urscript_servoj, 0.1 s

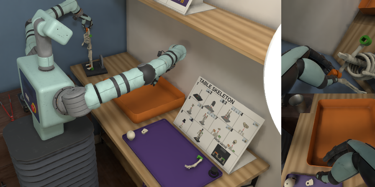R joints 102 33 -96 41 -85 125 114, 515 -130 242, -71 -25 -66, 27 77 -57, 25, tips 13 20 105, 18 58 106, 3 58 105. L joints 54 96 -38 70 121 -78 0, 494 597 296, -1 18 -98, -98 17 4, 8, tips 11 -28 104, 17 -47 105, 3 -49 104. Torso joints 293. Base. Camera -274 -1128 1059, 47 67 -57, 82 -57 2
servoj([1.7743, 0.5823, -1.6735, 0.7172, -1.4911, 2.1730, 1.9946]) # right
rq_move(176) # right
set_thumb([0.013, 0.020, 0.105]) # right
set_index([0.018, 0.058, 0.106]) # right
set_middle([0.003, 0.058, 0.105]) # right
servoj([0.9409, 1.6793, -0.6610, 1.2272, 2.1183, -1.3650, -0.0031]) # left
rq_move(230) # left
set_thumb([0.011, -0.028, 0.104]) # left
set_index([0.017, -0.047, 0.105]) # left
set_middle([0.003, -0.049, 0.104]) # left
set_torso([0.293])
set_base([0.000, 0.000, 0.0000])

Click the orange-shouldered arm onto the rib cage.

servoj([1.7758, 0.5730, -1.6771, 0.7031, -1.4931, 2.1800, 1.9874]) # right
rq_move(175) # right
servoj([0.9198, 1.6729, -0.6647, 1.2243, 2.1150, -1.3422, -0.0183]) # left
rq_move(255) # left
set_thumb([0.018, -0.062, 0.086]) # left
set_index([0.016, -0.021, 0.090]) # left
set_middle([0.004, -0.041, 0.101]) # left
set_base([0.000, 0.000, -0.0002])
